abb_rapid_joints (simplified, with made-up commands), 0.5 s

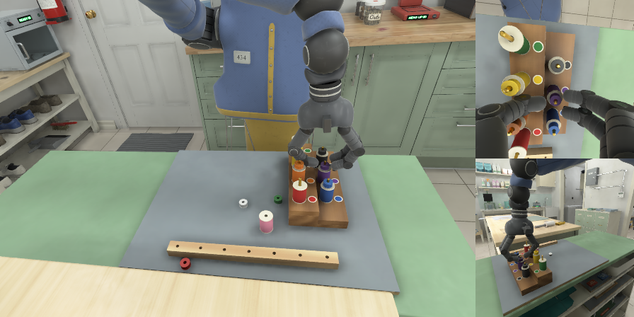R joints 122 -2 -104 107 -60 25 104, 551 272 88, -2 9 -100, -17 98 9, 25, tips 0 -25 159, 15 22 160, -15 23 160. Torso joints 482. Camera 1080 272 509, -73 -30 -61, -32 94 -9
MoveAbsJ [122.2,-2.2,-104.0,107.1,-59.9,24.9,103.6], v10, fine, tool0;
g_MoveTo 25.2;
Set_thumb [0.0,-25.2,159.2];
Set_index [15.2,22.5,160.0];
Set_middle [-15.2,22.5,160.0];
Set_torso [482.5];

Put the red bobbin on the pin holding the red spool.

MoveAbsJ [125.1,0.5,-103.8,105.4,-61.5,29.1,100.5], v150, fine, tool0;
g_MoveTo 23.9;
Set_thumb [0.0,-24.3,159.1];
Set_index [15.2,23.0,160.0];
Set_middle [-15.2,22.3,159.9];
